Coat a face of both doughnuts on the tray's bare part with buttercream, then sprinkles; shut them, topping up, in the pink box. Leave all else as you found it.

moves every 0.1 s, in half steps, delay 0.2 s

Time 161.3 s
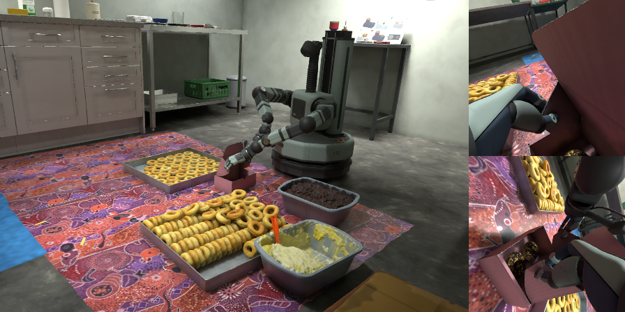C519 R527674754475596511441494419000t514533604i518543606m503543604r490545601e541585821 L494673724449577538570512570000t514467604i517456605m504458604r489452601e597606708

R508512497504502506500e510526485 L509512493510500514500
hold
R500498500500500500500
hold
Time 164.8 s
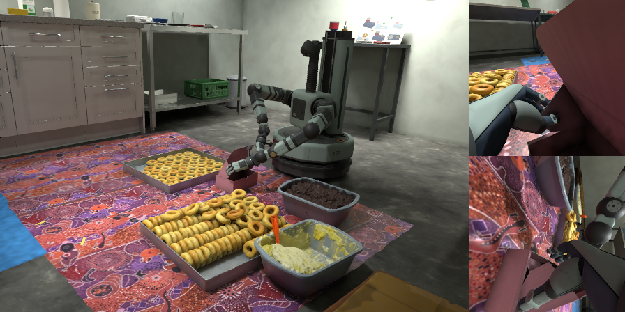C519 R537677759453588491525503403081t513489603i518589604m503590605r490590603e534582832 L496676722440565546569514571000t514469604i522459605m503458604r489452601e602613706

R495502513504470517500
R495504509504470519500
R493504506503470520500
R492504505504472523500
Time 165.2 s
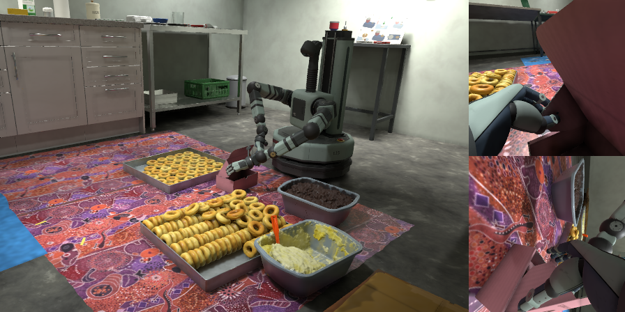C519 R536677762446582481546510412081t513489603i518589604m503590605r490590603e533579835 L496676722440565546569514571000t514469604i522459604m503458604r489452601e602613706

R490504503503472525500
R489504502503472525500e501504496
R489506502503472525500
R490506505503472525500
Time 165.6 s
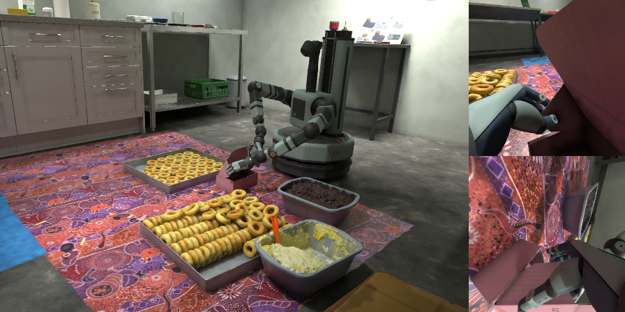C519 R534678762438573470561521424081t513489603i518589604m503590605r490590603e534578833 L496676722440565546569514571000t514469604i522459604m503458604r489452601e602613706

R490506503503472525500
R489506502504474523500
R489506502504474523500
R490504503503478520500
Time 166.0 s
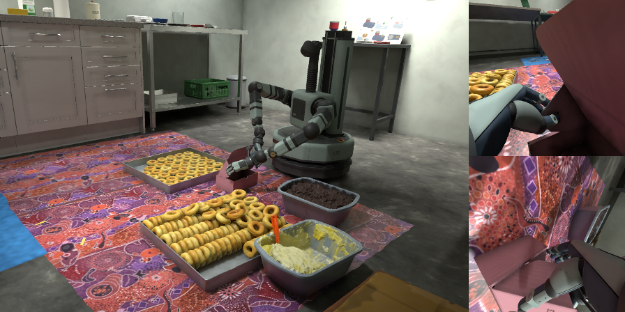C519 R532679762433562459570535438081t513489603i518589604m503590605r490590603e535578832 L496676722440565546569514571000t514469604i522459604m503458604r489452601e602614706

R495502502500488511500
hold
hold
R500498500500500500500
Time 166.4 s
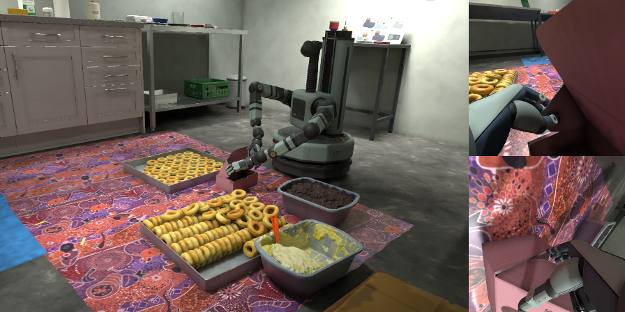C519 R530680762432555451573544447081t513489603i518589604m503590605r490590603e536578830 L496676722440565546569514571000t514469604i522459604m503458604r489452601e602614706

R503498499
R508498495501504503500
R507500492501506503500
R497498486
R485498484 Lt500489496
R484498481
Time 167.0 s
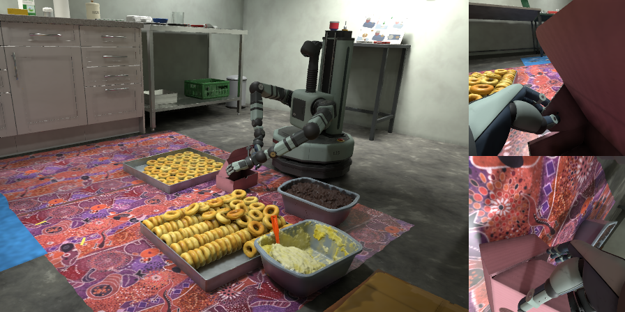C519 R531680761431554453572545446081t513489603i518589604m503590605r490590603e537578829 L496676721440565546569514571000t514469604i522459604m503458604r489452601e602614706

R486498486t500505501i500497501m500497500r500497500
R491496495t500508501i500494501m500493500r500494500
R495496502t500511501i500491501m500490500r500491500
Rt500499500i500490500m500489500r500490499
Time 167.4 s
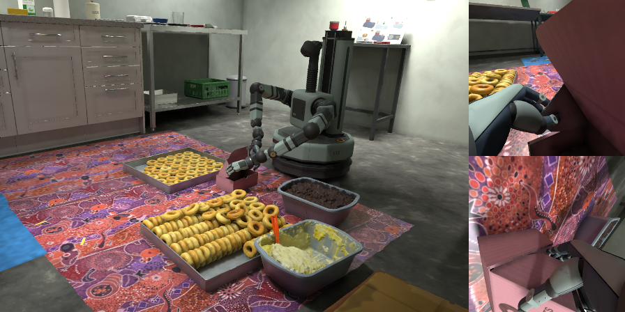C519 R528680758430554453571545446081t513489603i518589604m503590605r490590603e538579827 L496676721440565546569514571000t514469604i522459604m503459604r489452601e602614706

Ri500501500m500489500r500502500
Rt500502502i500499501m500502500r500501500
Rt500507502i500498501m500504500r500499500
Rt500512502i499492501m500502500r500499500
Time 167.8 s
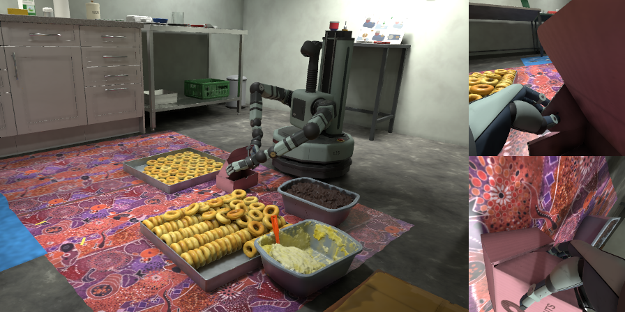C519 R527680758430554453571545446073t513493604i518581605m503576605r490580602e538579828 L496676721440565546569514571000t514469604i522459604m503459604r489452601e602614706

Rr500499500
Rr500499500 Lt500494498i496506497
Ri500494500m500498500r500499500 Lt500499500i499500500m500501500
Lt500501500i501500500m500499500r500499500
Rr500499500 Li501499500
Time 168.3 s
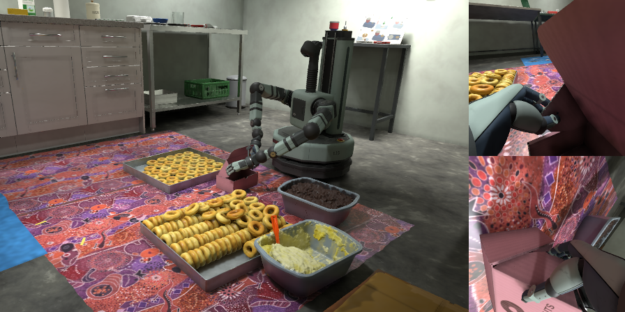C519 R527680758430554453571545446066t513500606i517580606m503578605r490581602e538579828 L496676721440565546569514571000t515470604i522459604m503459604r489452601e602614706

Rt499507501i500494501m500499500 Lt500501500m500498500r500498500
Lt500501500i500499500m500498500r500498500
Lt499504500i500492500m500493501r500495500
Li500491500r500497500
Li499493500m500494501
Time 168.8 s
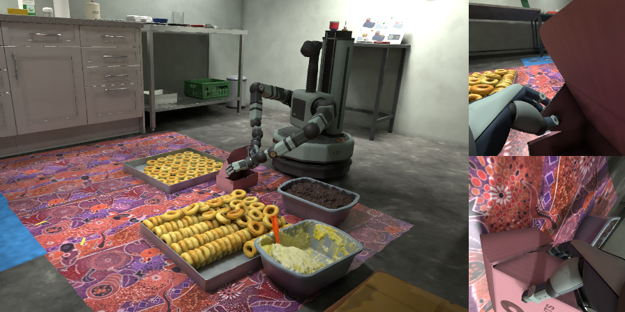C519 R527680758430554453571545446065t513500606i518579606m503576605r490580602e538579828 L496676721440565546569514571002t515471605i523457605m503457604r489451601e602614706

Lt499500500i497497501r500500501
L510482495497502501500t499501500i497497501m500496501r500498501
L531448480493506502500t499505500i497494500m500493500r500495501
L545428472487514501500t499503500i498497500m500496500r500497500e560458465
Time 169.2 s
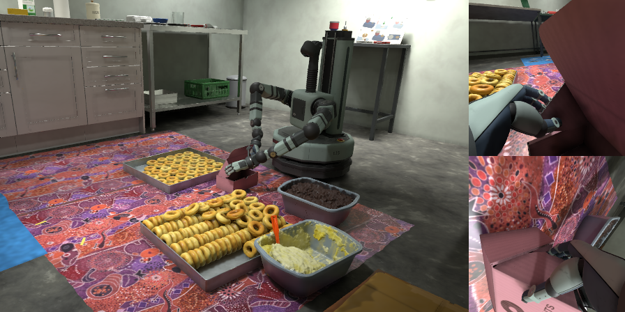C519 R527680758430554453571545446065t513500606i518579606m503576605r490580602e538579828 L496676721440565546569514571013t514475605i522449605m503450605r489448601e602614706

L543434482483522500500t499505500i498495500m500495500r500495500
L536448495478526500500t500501500i499498500m500498500r500499500
L530452499475528499500t500504500i499495500m500495500r500496500
L530456501475528499500t500502500i500498500m500498500r500498500
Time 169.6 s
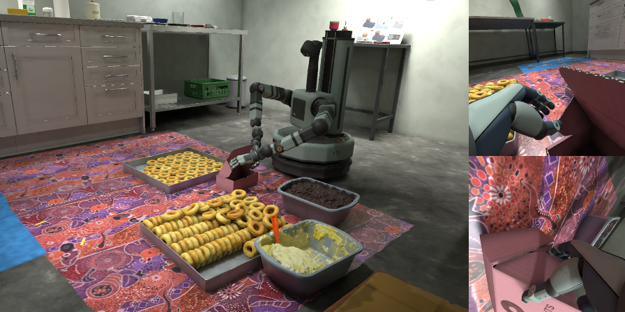C519 R527679758430554453571545446065t513500606i518579606m503576605r490580602e537579828 L503666718442568545573519565021t513478605i519445605m503445605r489444602e612606700

L530456501475530499500t500505500i500495500m500495500r500495500
L532458501475530499500t500502500i500499500m500499500r500498500
L530456501475530499500t500505500i500496500m500496500r500495500
L529458502475528499500t500502500i500498500m500498500r500498500
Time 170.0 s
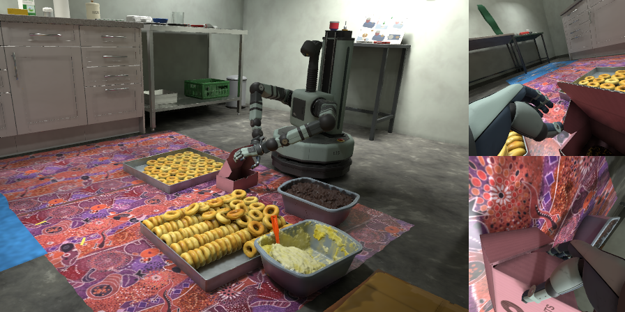C519 R527680758430554453571545446065t513500606i518579606m503576605r490580602e537579828 L511656717452577543586530542029t513481605i518440605m503440605r489440602e620599698

L527458508475530499500t500505500i500495500m500495500r500495500
L523462513477530498500t500502500i500498500m500498500r500499500
L517466522478530496500t500505500i500496500m500496500r500496500
L511470534478530496500t500502500i500498500m500499500r500499500
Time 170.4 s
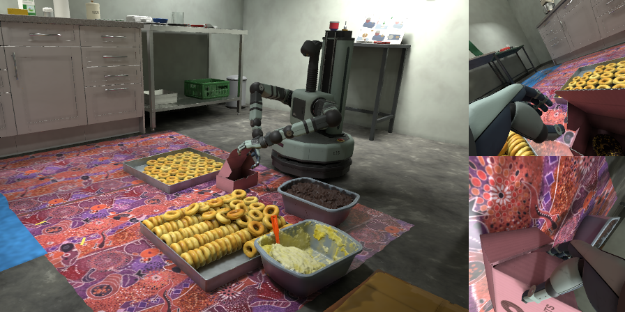C519 R527680758430554453571545446065t513500606i518579606m503576605r490580602e537579828 L518648718461585536592536516036t512485605i518436605m503436605r489436602e626593696

L502474546479532494500t500505500i500495500m500495500r500495500
L497480554479532492500t500502500i500498500m500498500r500498500
L492484561479532492500t500505500i500496500m500495500r500495500e459478512
L490486565479532492500t500502500i500498500m500498500r500498500
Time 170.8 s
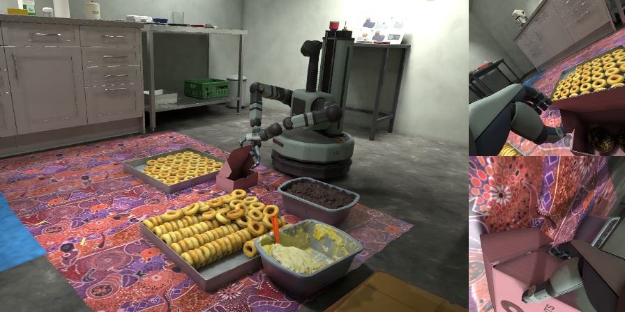C519 R527680758430554453571545446065t513500606i518579606m503576605r490580602e537579828 L520642724471591530594533489044t512489605i518433606m503433605r489433602e625587697

L490488567481532493500t500505500i500495500m500495500r500495500
L490486567481532493500t500502500i500498500m500498500r500498500
L490486567479532492500t501505500i500495500m500495500r500495500
L491488569479532492500i500498500m500498500r500497500
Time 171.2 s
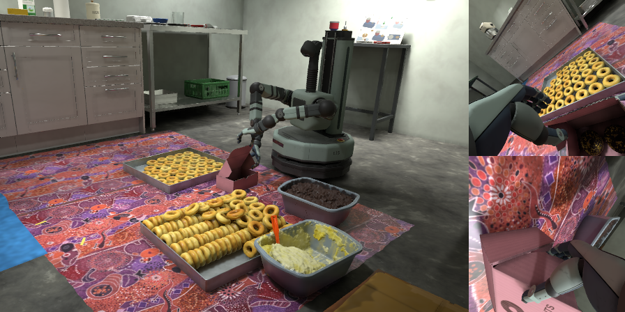C519 R527680758430554453571545446065t513500606i518579606m503576605r490580602e537579828 L519639737482596521589524463052t512493605i518429606m503429605r489428602e615581700

L491494569481532493500t500504500i500496500m500496500r500496500
L491512569482528491500
L490542571482524487500
L493552559485518488500
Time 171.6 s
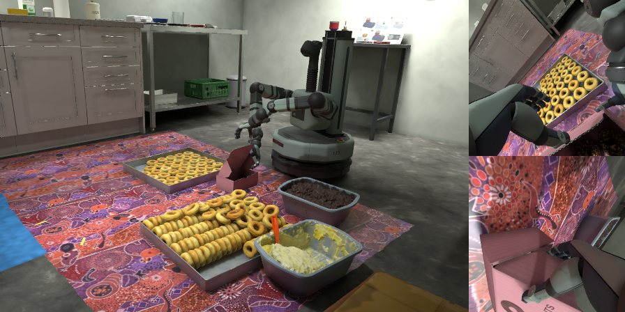C519 R527680758430554453571545446065t513500606i518579606m503576605r490580602e537579828 L518638749491599511581514442060t513497605i518425606m503425605r489424602e604574708

L497530531
hold
L500498500500500500500
hold
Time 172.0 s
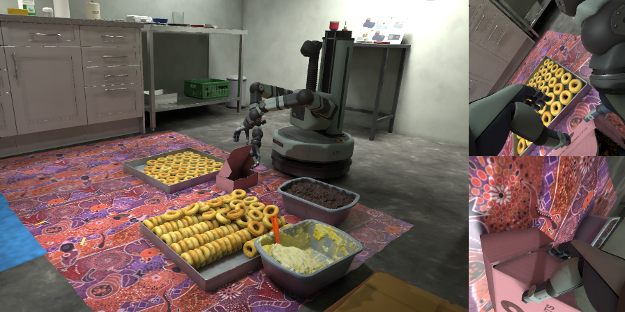C519 R527680758430554453571545446065t513500606i518579606m503576605r490580602e537579828 L516646761500600500571500429064t512499605i518423606m503423605r489422602e592573716

hold
hold
L513506488
L526514478
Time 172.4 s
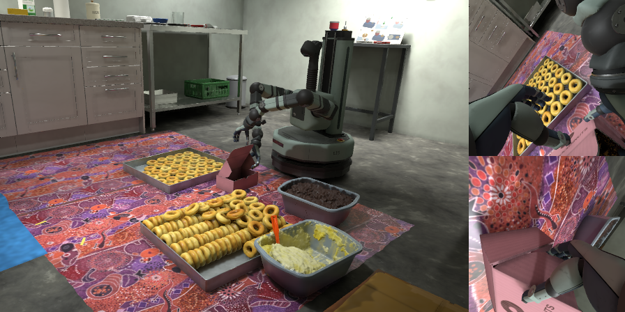C519 R527680758430554453571545446065t513500606i518579606m503576605r490580602e538579828 L516646761500600500571500429064t512499605i518423606m503423605r489422602e592573716

L530518473
L529522475e521518478
L524528477e519522479
L519536479e510524485
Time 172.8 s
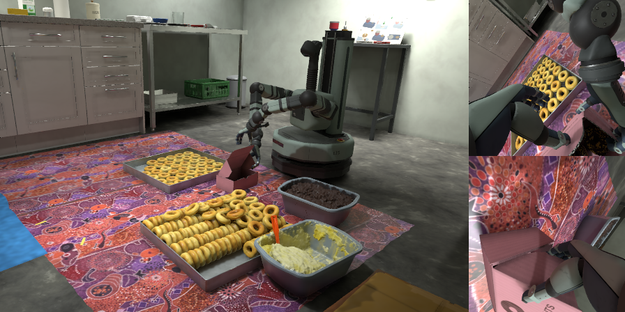C519 R527680758430554453571545446065t512500606i518579606m503576605r490580602e537579828 L521649757500600500571500429063t513498605i518423606m503423605r489422602e596574713

Rt501506500i500492500m500499500r500499500 L510540480498500499500
L503542482
L494540483497500497500
Rt503506501i499493501r500499500 L487538484494500493500
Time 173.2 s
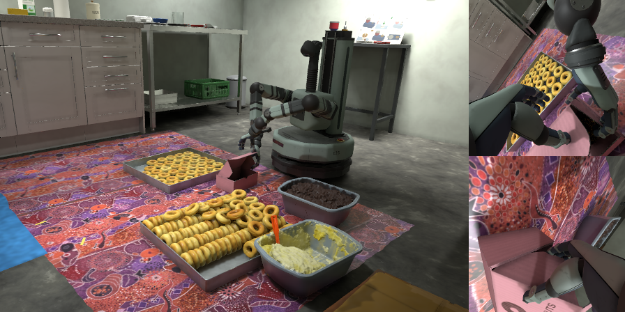C519 R527680758430554453571545446064t511500606i519579606m503576605r490579602e538579828 L524656752500600500571500429063t514498605i518423606m503423605r489422602e598578709

L482536491494500493500t498501500
L482536495495500496500
Rt501508500i499492500m500499499r500499500 L480534501496500499500
L481532506
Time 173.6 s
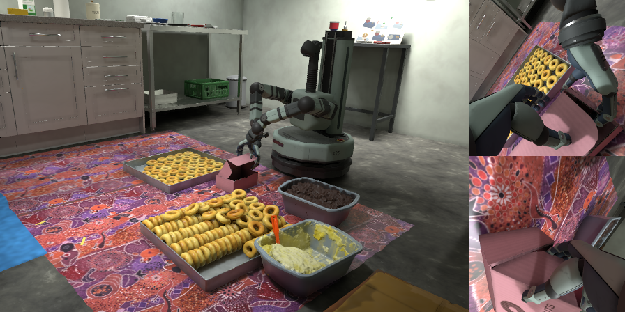C519 R527680758430554453571545446064t513500605i519578606m503575605r490579602e538579828 L521664749504600496571494430064t513500605i518423606m503423605r489422602e594581712

L488520504t498499499
Lt498498499
hold
L499498502t499497500
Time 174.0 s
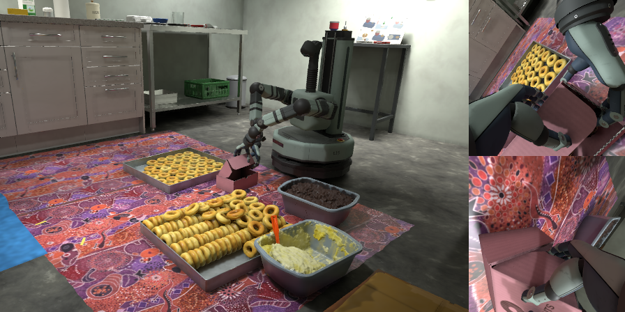C519 R527680758430554453571545446064t514499605i518577605m503574605r490578602e538579828 L518670750505600495571493430066t513501604i518423606m503423605r489422602e589584714

hold
hold
Lt499498501
Rt499509501i500495501m500500501r500499500
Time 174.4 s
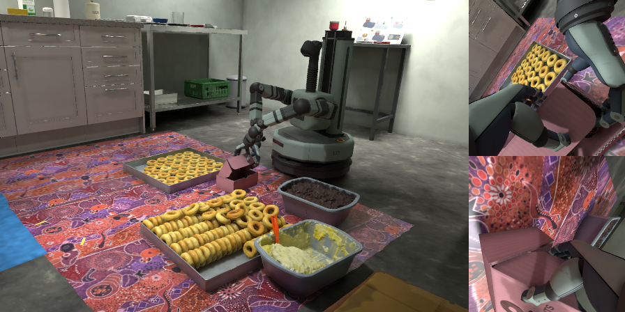C519 R527680758430554453571545446064t514499605i518576605m503574605r490578602e537579828 L518670750505600495571493430064t513499604i518423606m503423605r489422602e589584714

Rt499505500i500497500
Rt500501500i500499500m500499500r499500500 Lt499497500
Rt500499500i500499500m500500499r500501500 Lt499497500
Ri500501500m500501499r500502500
Rt500499500m500502500
Ri500502500m500503500r500502500
Rt500497500i500504500m500505500r500505500
